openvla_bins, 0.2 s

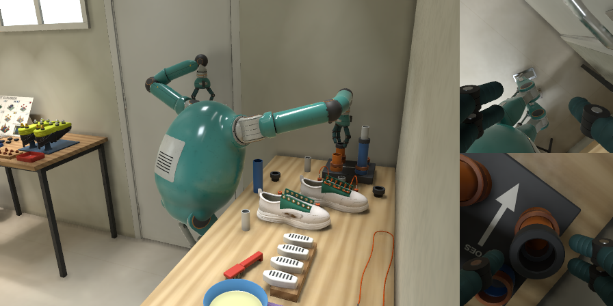R 557 -54 1837, 2 94 33, -25 -32 92, 56, tips 0 -37 145, 12 36 147, -12 36 146. L -149 -276 2059, 2 94 33, 97 -10 23, 57, tips 0 37 145, 12 -37 146, -12 -36 146. Base. Camera 710, -3 -95 -32

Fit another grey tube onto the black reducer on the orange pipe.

110 116 123 128 128 128 130 128 128 128 128 128 128 128 128 128 128 128 128 128 128 128 116 128 128 128 128 128 128 128 128 128 128 128 128
